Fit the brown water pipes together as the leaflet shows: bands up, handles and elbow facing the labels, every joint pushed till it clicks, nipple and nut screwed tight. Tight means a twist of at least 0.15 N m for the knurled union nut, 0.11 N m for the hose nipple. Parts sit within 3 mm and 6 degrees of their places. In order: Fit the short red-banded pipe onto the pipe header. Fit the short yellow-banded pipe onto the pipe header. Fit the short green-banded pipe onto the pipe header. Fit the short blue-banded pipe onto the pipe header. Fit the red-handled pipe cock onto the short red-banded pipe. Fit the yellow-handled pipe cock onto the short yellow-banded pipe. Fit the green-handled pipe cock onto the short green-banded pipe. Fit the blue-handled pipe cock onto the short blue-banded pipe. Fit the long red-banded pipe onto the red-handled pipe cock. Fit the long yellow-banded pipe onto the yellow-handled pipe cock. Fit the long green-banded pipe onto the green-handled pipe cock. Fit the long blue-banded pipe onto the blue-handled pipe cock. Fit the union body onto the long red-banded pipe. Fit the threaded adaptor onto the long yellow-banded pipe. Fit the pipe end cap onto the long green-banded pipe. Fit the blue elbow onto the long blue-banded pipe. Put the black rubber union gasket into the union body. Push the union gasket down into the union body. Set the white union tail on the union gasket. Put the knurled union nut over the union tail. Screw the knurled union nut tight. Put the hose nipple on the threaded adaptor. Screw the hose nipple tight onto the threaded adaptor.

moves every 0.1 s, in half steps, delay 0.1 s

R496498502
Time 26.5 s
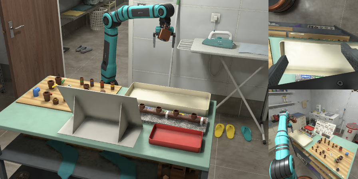C527 R551664722500600500600500501110

B500502497
B500509491
R499496503 B500519481
B501529471
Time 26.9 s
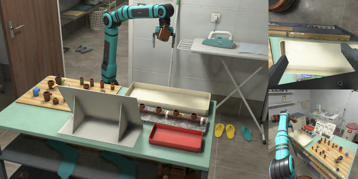C527 R550664720500600500600500499110

B501537461
B502545453
B502553445
B503560438
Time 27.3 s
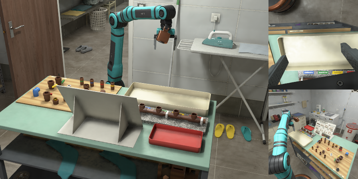C527 R551664707500600500599500486110

B503566431
B504570427
B505573424
B505575422
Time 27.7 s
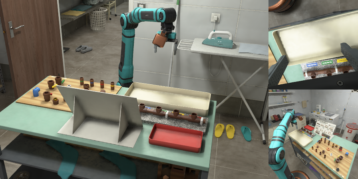C527 R550664688500600500594500466110

B505575421
B505574422
B505572425
B504569428
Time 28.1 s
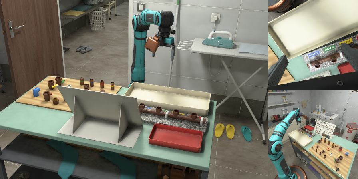C527 R543664667500600500585500447110

B503565433
B503559439
B502552446
B502544454
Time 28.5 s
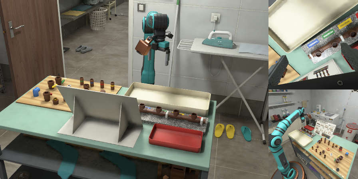C527 R534664652500600500574500433110

B501535463
B501526472
B500517482
hold
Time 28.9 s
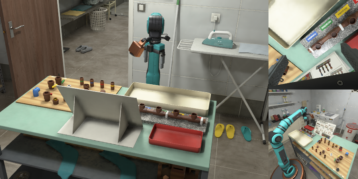C527 R529664645500600500568500427110

hold
hold
hold
hold
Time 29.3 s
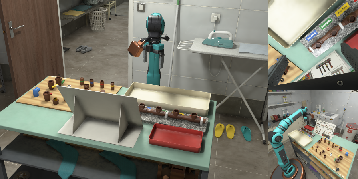C527 R529664645500600500568500427110

R492486511
R480478522500500500492
R457488543
R433510562500500500476
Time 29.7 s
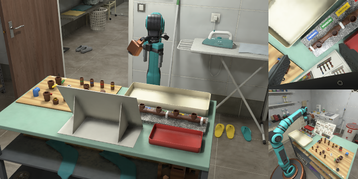C527 R527662648500600500568500427102

R415536576
R407552585500500500474
R403562587
R404566589498500501486
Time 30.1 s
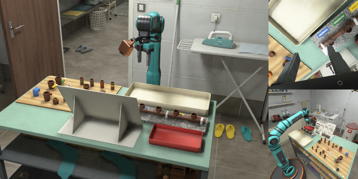C527 R513669660501600500568500427055

R402566589
R402566589
R402566589501500502500
R401566588
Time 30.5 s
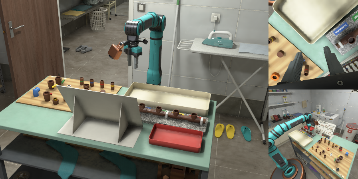C527 R497680673501600500568499427043

R401566588
R401566588
R401566588
R403566587
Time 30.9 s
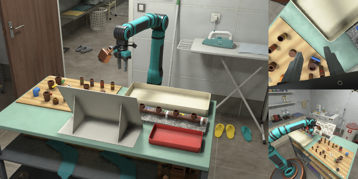C527 R481691687501600500568499427043

R403566587
R404566589
R403566587
R403568587
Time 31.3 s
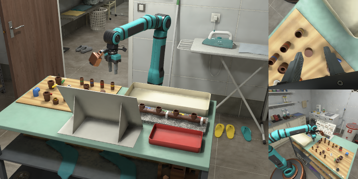C527 R466702700501600500568499427043

R409570581
R418570572
R438562555
R460552537
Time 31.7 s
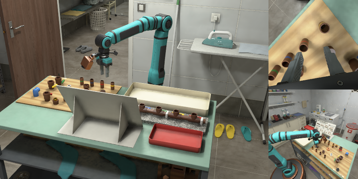C527 R452714712501600500568499427043

R479532520
hold
R497504504
hold
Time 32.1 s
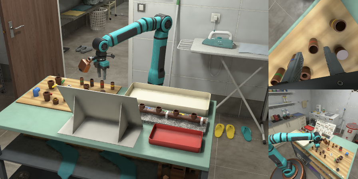C527 R450718714500600500568500427043

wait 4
R503496501
hold
hold
R503510501
R503524501
R503542501
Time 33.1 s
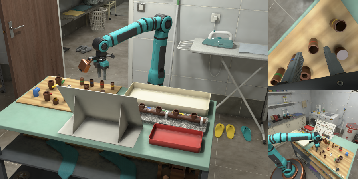C527 R450718714500600500568500427043

R503552501
R503550501
R501542502
R501526502
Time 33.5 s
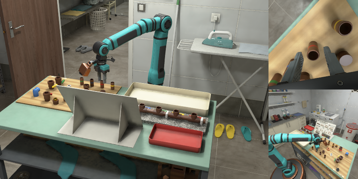C527 R450726714500600500568500427043

hold
hold
R503500501498500501460
R503498501498500501460
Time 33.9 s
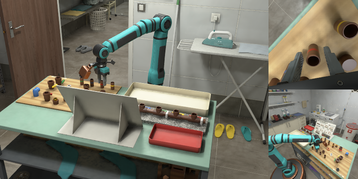C527 R450729714500600500568500427043

R503498501500500500461
R501498502500500500500
R500496500
R502480499
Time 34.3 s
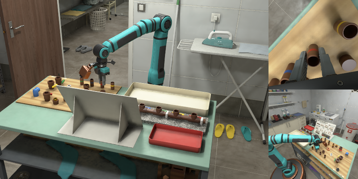C527 R450729714500600500568500427024

R506462495
R521444471
R540436443
R560444412500498500500
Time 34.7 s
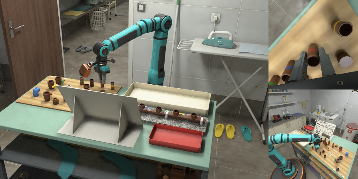C527 R451723712500600500568500427024

R573456394
R582470385
R587474382
R593478384
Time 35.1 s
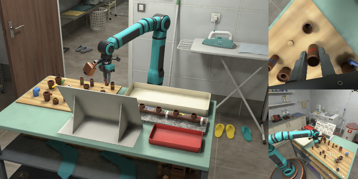C527 R462717696499600501569501427024

R599480387
R604484392499498498500
R609484398
R615486404
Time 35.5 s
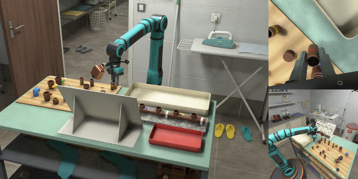C527 R478714678499600501569501428024

R619486408
R624488413
R626488416497498499500
R627490420
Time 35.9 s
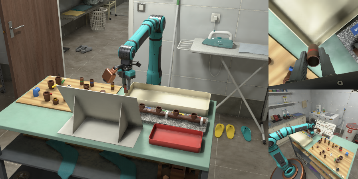C527 R496712663499600501569501428024

R629492423
R630490425
R631490427
R630490425
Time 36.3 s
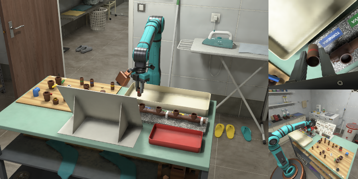C527 R517711650499600500570501429024

R630488425499498498500
R630488425
R628486426
R627484424
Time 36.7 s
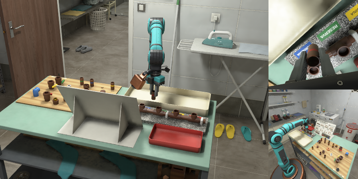C527 R537709638499600500570501429024

R627482423
R626482421499498498500
R625480419
R623478420
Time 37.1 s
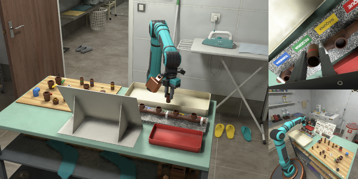C527 R557707626499600500571500429024

R622478418
R618482423
R609490427
R586504444500498500500
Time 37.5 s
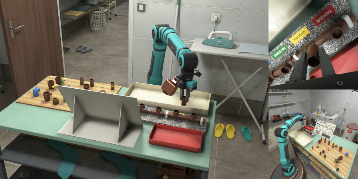C527 R576704612499600500571500430024

R559514462
R533514481
R514508493499500498500
hold
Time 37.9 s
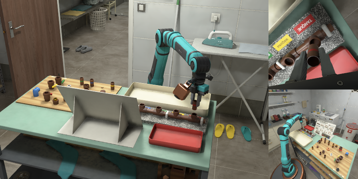C527 R586706606499600500572501430024

hold
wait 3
R498496505
hold
hold
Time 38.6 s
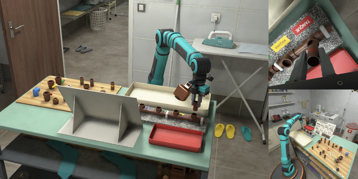C527 R586706606500600500572500430024

R499496503
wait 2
R499508503
R499520503
R499532503
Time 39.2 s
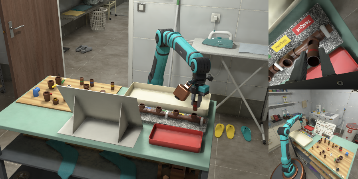C527 R586706606500600500572500430024

R498536501
R498534501
R499532503
R499528503
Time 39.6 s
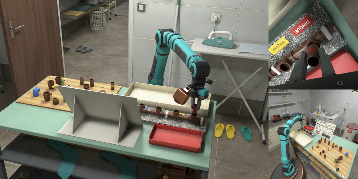C527 R586712606500600500572500430024

R501526502
R501526502
R501524502
R499518503
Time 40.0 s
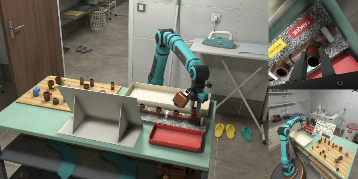C527 R586717606500600500572500430024

R499514503
R499504503
R499494503
R499492503
hold
hold
hold
R500496504
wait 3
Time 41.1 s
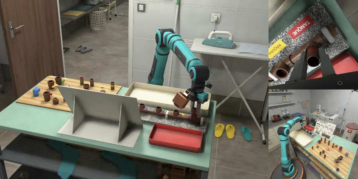C527 R586717606500600499572500430024

R499496503500500500516
hold
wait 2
R501490502
R501470502
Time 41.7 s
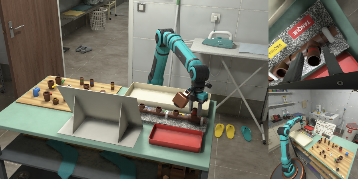C527 R586717606500600500572500430040

R497442504
R491410509
R476394524
R450398547
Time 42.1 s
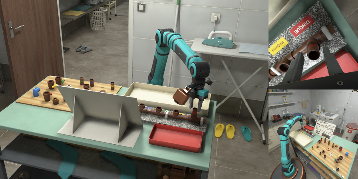C527 R585708606500600500572500430040

R423420569
R403452587
R394480599
R390500600
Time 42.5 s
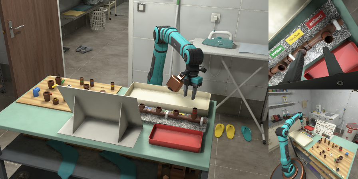C527 R573696616500600499572499430040

R388510601501500502503
R388514601
R386516602
R387516604500500500500
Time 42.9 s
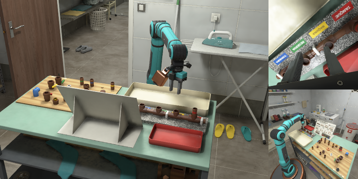C527 R556698632500600500572500430043

R387518604
R388518601
R388518601
R388516601501500502500
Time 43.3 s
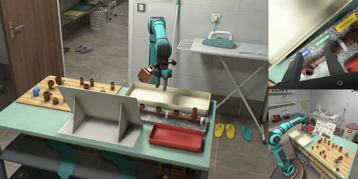C527 R538701648501600499572499430043

R388516601
R388516601
R386516602
R386516602
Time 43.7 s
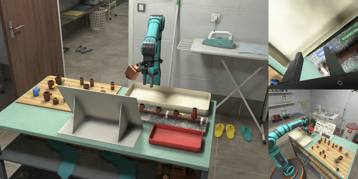C527 R520704663501600500572499430043

R386516602
R388516601
R388516601
R386516602
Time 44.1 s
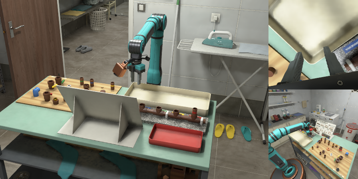C527 R502707679501600500572499430043

R386516600
R386518600
R389520599
R393526594
